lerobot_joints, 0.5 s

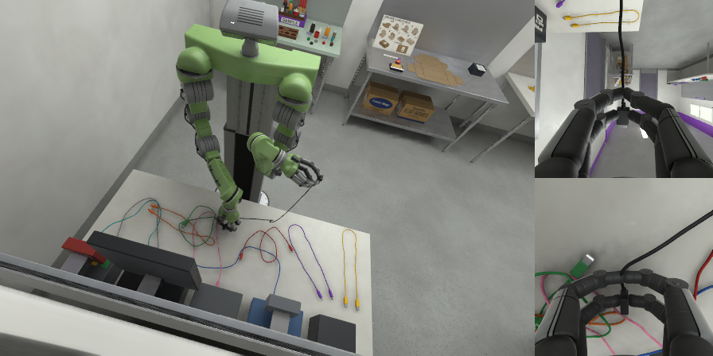R joints -39 -16 64 56 132 125 102, 423 51 23, 10 -3 -100, 31 95 0, 0, tips 19 -5 128, 18 4 128, -18 12 129, -18 -11 130. L joints -19 -16 49 126 17 156 45, 304 359 381, 7 93 -37, -100 7 0, 0, tips 19 4 146, 18 -5 146, -18 -15 145, -18 14 146. Torso joints 748. Base. Camera 891 204 1124, -59 -2 -81, -23 96 14
{"right_j1.pos": -38.8, "right_j2.pos": -16.3, "right_j3.pos": 64.2, "right_j4.pos": 55.7, "right_j5.pos": 131.7, "right_j6.pos": 124.5, "right_j7.pos": 102.2, "right_grip.pos": 0, "right_thumb_x.pos": 18.9, "right_thumb_y.pos": -4.8, "right_thumb_z.pos": 127.6, "right_index_x.pos": 18.4, "right_index_y.pos": 4.5, "right_index_z.pos": 128.4, "right_middle_x.pos": -18.4, "right_middle_y.pos": 11.6, "right_middle_z.pos": 129.2, "right_ring_x.pos": -18.4, "right_ring_y.pos": -10.8, "right_ring_z.pos": 129.5, "left_j1.pos": -19.4, "left_j2.pos": -15.9, "left_j3.pos": 49.4, "left_j4.pos": 126.0, "left_j5.pos": 16.8, "left_j6.pos": 155.8, "left_j7.pos": 45.3, "left_grip.pos": 0, "left_thumb_x.pos": 18.6, "left_thumb_y.pos": 3.8, "left_thumb_z.pos": 146.0, "left_index_x.pos": 18.4, "left_index_y.pos": -4.6, "left_index_z.pos": 146.5, "left_middle_x.pos": -18.4, "left_middle_y.pos": -14.9, "left_middle_z.pos": 145.4, "left_ring_x.pos": -18.4, "left_ring_y.pos": 13.7, "left_ring_z.pos": 145.7, "t1.pos": 748.3, "forward.pos": 0.0, "left.pos": 0.0, "turn_left.pos": 0.0}

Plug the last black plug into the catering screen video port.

{"right_j1.pos": -26.5, "right_j2.pos": -29.6, "right_j3.pos": 74.7, "right_j4.pos": 70.0, "right_j5.pos": 125.7, "right_j6.pos": 131.2, "right_j7.pos": 71.1, "right_grip.pos": 0, "right_thumb_x.pos": 19.0, "right_thumb_y.pos": 14.1, "right_thumb_z.pos": 112.6, "right_index_x.pos": 18.4, "right_index_y.pos": -25.5, "right_index_z.pos": 100.4, "right_middle_x.pos": -18.4, "right_middle_y.pos": -21.4, "right_middle_z.pos": 101.2, "right_ring_x.pos": -18.4, "right_ring_y.pos": 21.4, "right_ring_z.pos": 101.1, "left_j1.pos": -29.6, "left_j2.pos": -15.9, "left_j3.pos": 50.7, "left_j4.pos": 128.1, "left_j5.pos": 32.4, "left_j6.pos": 157.9, "left_j7.pos": 40.6, "left_grip.pos": 0, "left_thumb_x.pos": 18.8, "left_thumb_y.pos": -34.5, "left_thumb_z.pos": 115.5, "left_index_x.pos": 18.4, "left_index_y.pos": 45.8, "left_index_z.pos": 95.9, "left_middle_x.pos": -18.4, "left_middle_y.pos": 35.9, "left_middle_z.pos": 103.9, "left_ring_x.pos": -18.4, "left_ring_y.pos": -37.2, "left_ring_z.pos": 102.5, "t1.pos": 746.9, "forward.pos": 0.0, "left.pos": 0.2, "turn_left.pos": 0.0}
